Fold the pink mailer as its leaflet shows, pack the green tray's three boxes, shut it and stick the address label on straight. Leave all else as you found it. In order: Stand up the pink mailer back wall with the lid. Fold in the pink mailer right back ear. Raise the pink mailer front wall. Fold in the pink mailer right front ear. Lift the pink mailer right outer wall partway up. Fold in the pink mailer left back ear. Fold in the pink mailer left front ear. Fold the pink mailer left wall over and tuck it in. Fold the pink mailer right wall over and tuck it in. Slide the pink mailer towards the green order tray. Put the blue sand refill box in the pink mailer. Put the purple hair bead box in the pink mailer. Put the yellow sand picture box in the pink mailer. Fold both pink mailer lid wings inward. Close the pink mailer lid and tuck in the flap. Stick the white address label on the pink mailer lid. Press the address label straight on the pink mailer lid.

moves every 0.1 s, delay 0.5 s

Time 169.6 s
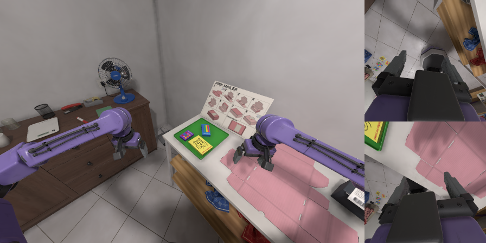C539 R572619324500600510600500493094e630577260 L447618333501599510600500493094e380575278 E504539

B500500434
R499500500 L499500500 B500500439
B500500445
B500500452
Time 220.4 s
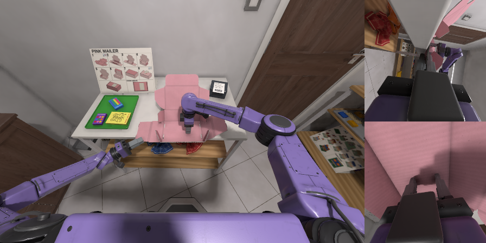C552 R510652354500600500499500600049e578586307 L445653336583503556504400500007e372597247 E500552

L507461503500502508511
L513459507499510512500
L518456512497519515504
L525455516495528517500
L530457517492532519504
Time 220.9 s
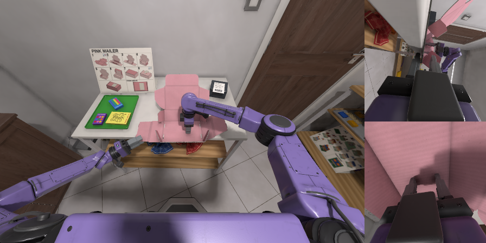C552 R510652354500600500499500600049e578586307 L446649336583503555504400500035e372595247 E500552

L536463514490535521500
L540469510488533523500
L545478506489525529500e523502558
L548484503492514534500e523493553
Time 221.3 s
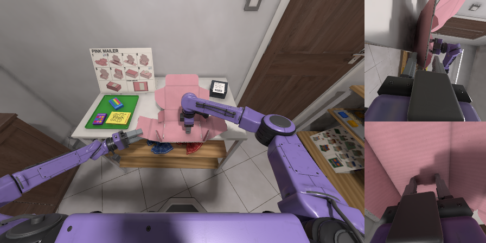C552 R510652354500600500499500600049e578586307 L451634338590516542518402500042e370587248 E500552

L550491502496506538500e524487549
L548496502499501538500
L540500503501499532500
L530502503501498525500
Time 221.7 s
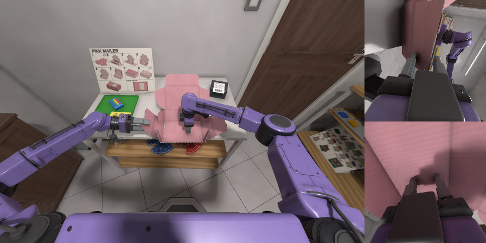C552 R510652354500600500499500600049e578586307 L463623341592539506539408500047e375589264 E500552

L518502502501498515500
L509502502500499510500
L501505503500500517500
L494507505500501528494e523479525
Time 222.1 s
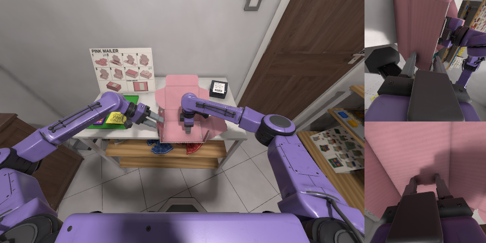C552 R510652354500600500499500600049e578586307 L476621341574568499568426500047e380586276 E500552

L487509505500500538500e530472530
Re500502500 L482508505500500541486e534469530
L480506503500500539500e532471525
L480505502500500533500e529474520
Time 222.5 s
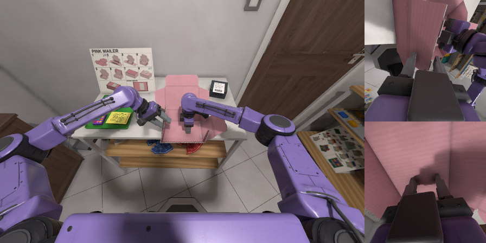C552 R510653354500600500499500600049e578586307 L481622342560580501580440501047e386582284 E500552

L484504502500500522500
L489504502500500513474
hold
L497503501500500502500
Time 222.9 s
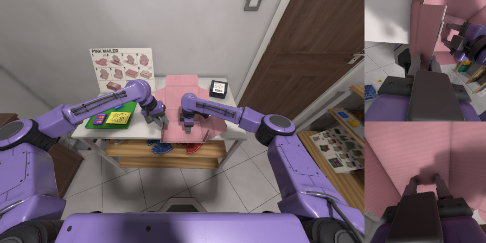C552 R510653354500600500499500600049e578586307 L478624343528596500596472501027e394575292 E500552

hold
hold
hold
R500479500e504493500
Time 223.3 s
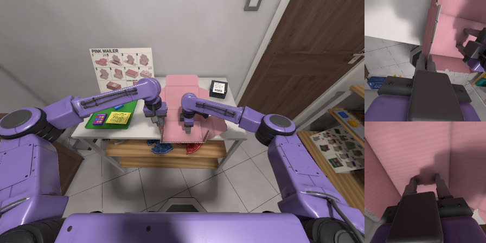C552 R510652354500600500499500600049e578585307 L473625343504600500600496501007e401568297 E500552

R501450500500500500505e507478501
R505423503499500502500e511465501
R513415507496501503528e512460500
R531430518490501508500e515471498
R548453530484502513516e514486497
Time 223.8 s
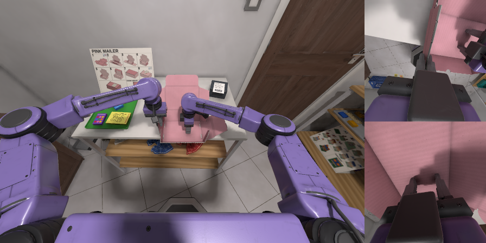C552 R510652354500600500499500600049e578586307 L473625343503600500600497501007e401568297 E500552

R559481537480502516500e510502496
R558502536481502517500
R543510525486501512500
hold
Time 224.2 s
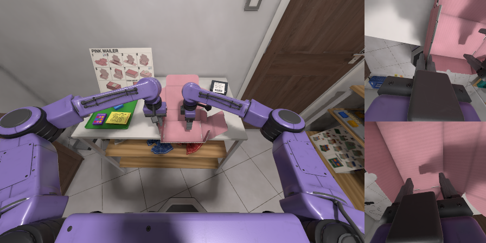C552 R511635355499600499499501600078e581578307 L473625343503600500600497501007e401568297 E500552

hold
R503501502
R501501501500501500500
hold
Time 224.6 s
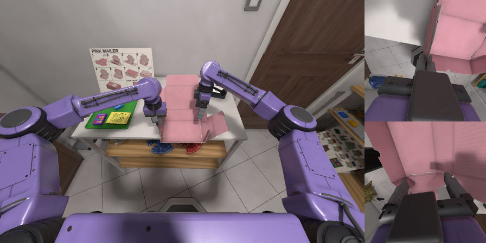C552 R526625364485597482500518598094e584576306 L473625343503600500600497501007e401568297 E500552

hold
R500508501500500499500
R500515502
R501522503500499498500
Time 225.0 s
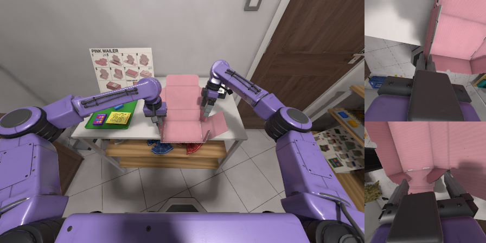C552 R532627367479595475499525597094e583577307 L473625343503600500600497501007e401568297 E500552

R502523502500500499500
R502513494500502507500
R503502484500504516500e540515485
R505493475500502523500e553518478
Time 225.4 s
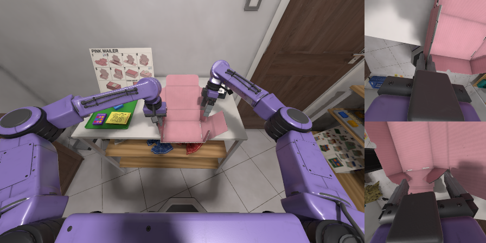C552 R532628368479595476499525597094e582578307 L473625343503600500600497501007e401568297 E500552

R505490471499499525500
R504492468499493520500
R502495467499490513500
R500499468499489506500
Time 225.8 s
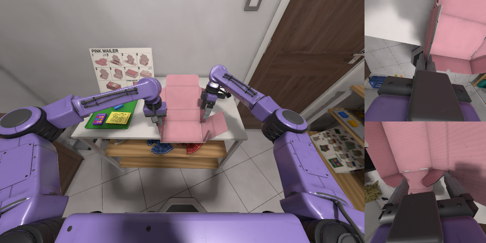C552 R533633368480595475499525597094e582580306 L473625343503600500600497501007e401568297 E500552

R499503470499490502500
R499505473500492501500
R498506476502494500500e514506489
R498507483507496501500e516510486
